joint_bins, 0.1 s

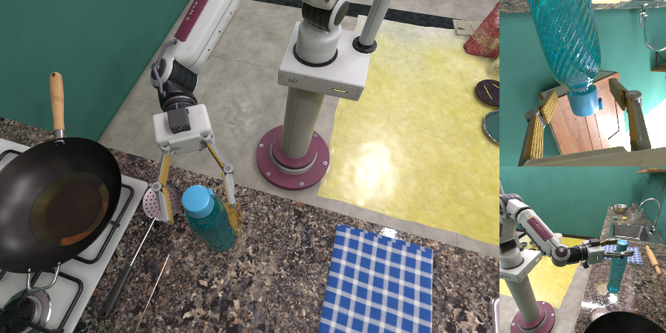R joints 24 38 82 -74 -60 56, 787 -89 1190, 84 54 -4, -54 84 0, 92. Camera 888 46 1609, -41 -17 -90, -30 95 -4

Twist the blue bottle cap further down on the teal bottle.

130 138 109 119 116 139 164
